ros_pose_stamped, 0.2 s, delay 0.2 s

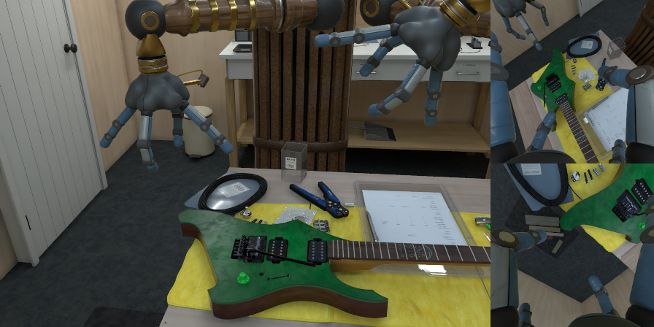R 674 -256 1129, 4 2 -100, 100 -7 4, 119, tips 0 -75 179, 146 0 157, 0 64 179, -146 0 157. L 650 177 1273, -16 -63 -76, -96 -8 26, 118, tips 0 75 179, 146 0 157, 0 -63 179, -146 0 157. Camera 1503 80 1532, -88 -17 -45, -17 99 -4
right_pose: {position: {x: 0.6738, y: -0.2559, z: 1.1290}, orientation: {x: 0.732, y: 0.681, z: 0.024, w: 0.005}}
right_gripper: {position: 0.1191}
right_thumb: {thumb_x: 0.0000, thumb_y: -0.0749, thumb_z: 0.1792}
right_index: {index_x: 0.1459, index_y: 0.0000, index_z: 0.1574}
right_middle: {middle_x: 0.0000, middle_y: 0.0639, middle_z: 0.1792}
right_ring: {ring_x: -0.1459, ring_y: 0.0000, ring_z: 0.1574}
left_pose: {position: {x: 0.6496, y: 0.1766, z: 1.2731}, orientation: {x: 0.719, y: -0.604, z: 0.151, w: 0.310}}
left_gripper: {position: 0.1175}
left_thumb: {thumb_x: 0.0000, thumb_y: 0.0746, thumb_z: 0.1792}
left_index: {index_x: 0.1463, index_y: 0.0000, index_z: 0.1574}
left_middle: {middle_x: 0.0000, middle_y: -0.0625, middle_z: 0.1791}
left_ring: {ring_x: -0.1463, ring_y: 0.0000, ring_z: 0.1574}

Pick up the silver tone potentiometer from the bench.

right_pose: {position: {x: 0.6511, y: -0.2177, z: 1.0970}, orientation: {x: 0.727, y: 0.687, z: 0.016, w: 0.001}}
right_gripper: {position: 0.0857}
right_thumb: {thumb_x: 0.0000, thumb_y: -0.0578, thumb_z: 0.1792}
right_index: {index_x: 0.1457, index_y: 0.0000, index_z: 0.1577}
right_middle: {middle_x: 0.0000, middle_y: 0.0439, middle_z: 0.1793}
right_ring: {ring_x: -0.1457, ring_y: 0.0000, ring_z: 0.1577}
left_pose: {position: {x: 0.6850, y: 0.1833, z: 1.2591}, orientation: {x: 0.699, y: -0.547, z: 0.188, w: 0.421}}
left_gripper: {position: 0.0844}
left_thumb: {thumb_x: 0.0000, thumb_y: 0.0573, thumb_z: 0.1793}
left_index: {index_x: 0.1462, index_y: 0.0000, index_z: 0.1569}
left_middle: {middle_x: 0.0000, middle_y: -0.0426, middle_z: 0.1791}
left_ring: {ring_x: -0.1462, ring_y: 0.0000, ring_z: 0.1569}
